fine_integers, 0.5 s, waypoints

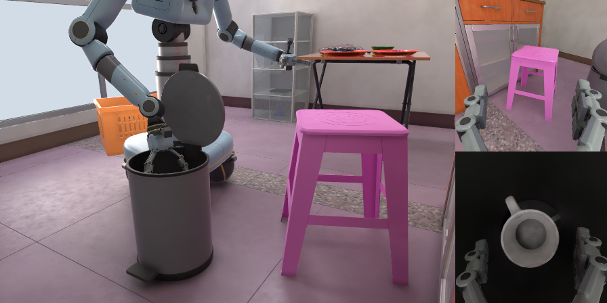R 215 -447 278, 34 -26 -91, -60 -80 0, 104. L 446 348 572, 49 -87 -7, -87 -50 1, 104. Camera 748 -1281 687, -35 88 -31, 93 37 -2
21544,-44734,27768,27833,-9343,6196,10400,44640,34784,57217,16483,-9460,15238,10398

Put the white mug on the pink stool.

22111,-45255,24333,27848,-9349,6154,10400,44636,34789,57206,16478,-9453,15242,10400
